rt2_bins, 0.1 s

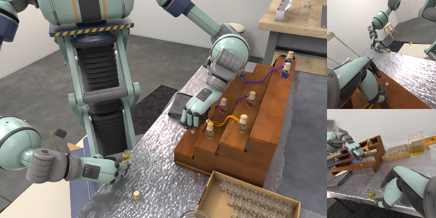R 473 -8 29, -59 53 -61, 67 74 -1, 20, tips 15 22 124, 15 71 125, 6 44 74, -10 40 66. L 450 238 80, 1 0 -100, -34 94 0, 11, tips 17 -29 106, 17 -65 107, 6 -43 74, -10 -40 66. Camera 1019 -45 609, -77 24 -59, 31 95 -1

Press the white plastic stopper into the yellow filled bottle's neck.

0 123 132 126 128 128 130 202 128 128 128 128 128 128 128 128 128 128 128 128 128 128 123 128 128 128 226 128 128 128 128 128 128 128 128 128 128 128 128
